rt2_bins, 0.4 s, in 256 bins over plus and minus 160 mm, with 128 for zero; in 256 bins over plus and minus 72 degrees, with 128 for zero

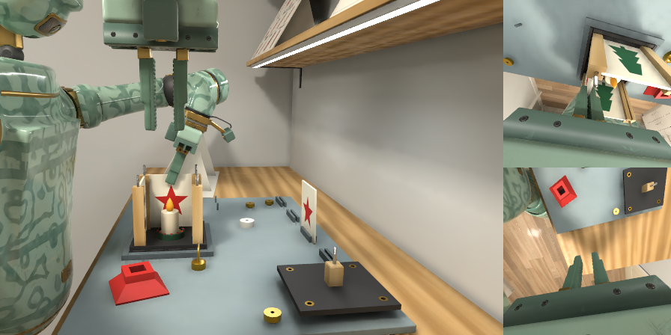R 360 -299 294, 0 0 -100, 100 0 0, 19. L 346 122 139, -37 0 -93, 0 -100 0, 3. Base. Camera 388 -738 322, 15 97 -18, 99 -15 2

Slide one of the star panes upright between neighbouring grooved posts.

0 128 128 128 128 128 128 211 128 128 127 128 128 128 255 128 128 128
